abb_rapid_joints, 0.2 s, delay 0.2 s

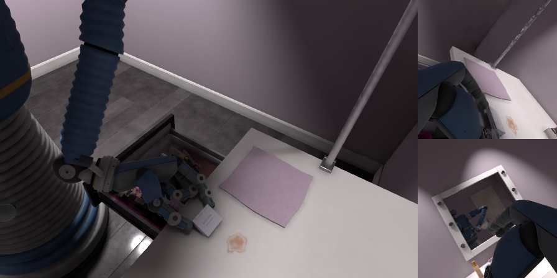R joints 88 44 41 125 -38 92 10, 671 -191 391, 77 58 -25, 63 -66 40, 154, tips 26 -17 196, 37 167 199, 7 168 200, -22 168 194. L joints 80 1 38 78 29 90 45, 807 149 170, 92 -10 -37, -10 -99 2, 32, tips 26 -35 198, 27 -116 199, 11 -71 101, -18 -68 90. Torso joints 317. Camera 1010 -148 775, -37 61 -70, 83 56 5
T_ROB_R: MoveAbsJ [87.8,43.9,41.2,124.7,-37.7,91.9,9.8], vmax, fine, tool0;
T_ROB_R: g_MoveTo 153.6;
T_ROB_R: Set_thumb [26.3,-17.3,196.4];
T_ROB_R: Set_index [37.1,167.0,198.5];
T_ROB_R: Set_middle [7.0,167.8,199.6];
T_ROB_R: Set_ring [-22.1,168.4,193.7];
T_ROB_L: MoveAbsJ [79.6,1.3,37.8,78.1,29.3,90.3,44.9], vmax, fine, tool0;
T_ROB_L: g_MoveTo 32.4;
T_ROB_L: Set_thumb [25.9,-35.3,197.7];
T_ROB_L: Set_index [26.7,-115.8,199.4];
T_ROB_L: Set_middle [10.9,-71.3,101.4];
T_ROB_L: Set_ring [-18.4,-68.4,90.4];
Set_torso [316.5];

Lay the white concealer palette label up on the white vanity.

T_ROB_L: MoveAbsJ [79.6,1.3,37.9,78.1,29.3,90.2,44.9], vmax, fine, tool0;
T_ROB_L: g_MoveTo 33.1;
T_ROB_L: Set_thumb [25.9,-33.6,197.8];
T_ROB_L: Set_index [26.7,-117.5,199.5];
T_ROB_L: Set_middle [10.9,-71.4,101.4];
T_ROB_L: Set_ring [-18.3,-67.6,90.7];
